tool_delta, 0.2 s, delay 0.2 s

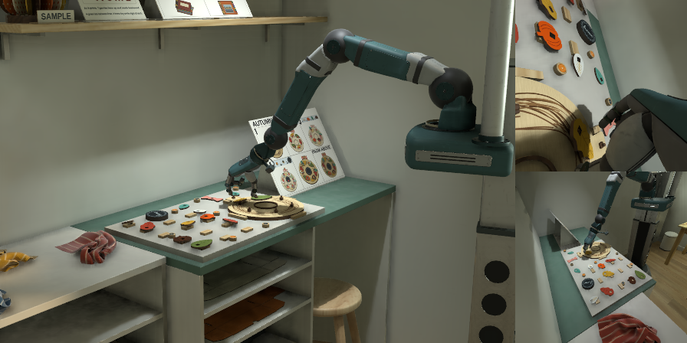R -53 610 2212, 2 94 34, -99 -3 13, 40, tips 16 7 124, 15 82 125, 6 44 74. Base. Camera 676, 0 24 97, 100 0 0

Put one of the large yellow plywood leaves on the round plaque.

R497501493500500500499t499502501i500504501m500500500 B500500500
